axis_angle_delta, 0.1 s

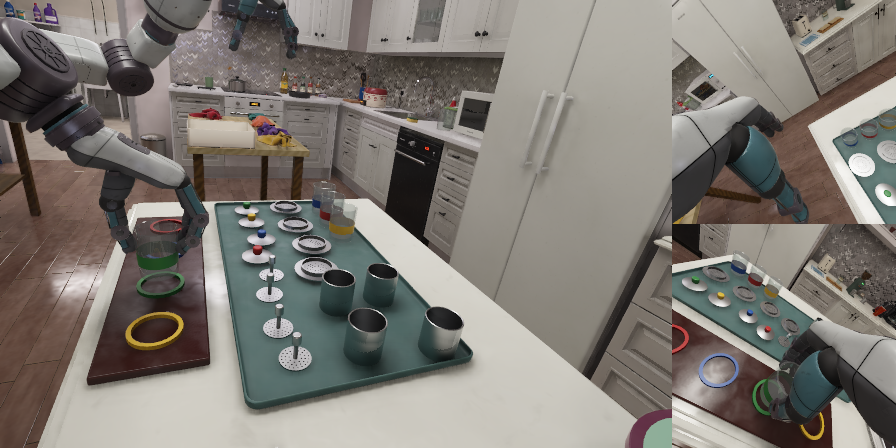R 571 -255 93, 1 0 -100, 100 -4 1, 51, tips 21 21 153, 30 92 154, 6 92 155. L 818 189 384, 0 0 -100, -100 0 0, 119, tips 22 14 152, 30 -130 154, 6 -130 154. Camera 607 -798 353, 39 83 -39, 92 -38 11

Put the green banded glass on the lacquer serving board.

right position: 0.0 0.0 -0.4; rotation: -0.08 1.00 0.00 0.5; gripper: 3.6; thumb: 0.1 1.1 -0.1; index: 0.0 -0.7 -0.1; middle: 0.0 -0.4 -0.1
left position: 0.1 0.0 -0.1
